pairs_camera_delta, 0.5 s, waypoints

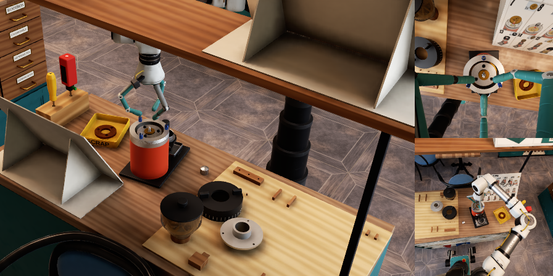R -174 -52 1703, -6 81 58, -59 -50 64, 42, tips 0 -27 168, 24 14 168, -24 14 168. Base. Camera 1991, 6 -81 -58

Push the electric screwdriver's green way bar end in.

position x=+1 y=-15 z=-10 rotation rx=+0.3 ry=-0.8 rz=-0.4 grip=-1 thumb thumb_x=+0 thumb_y=+0 thumb_z=-1 index index_x=+0 index_y=+0 index_z=+0 middle middle_x=+0 middle_y=+0 middle_z=+0 | base forward=+1 left=+0 turn_left=+0.0
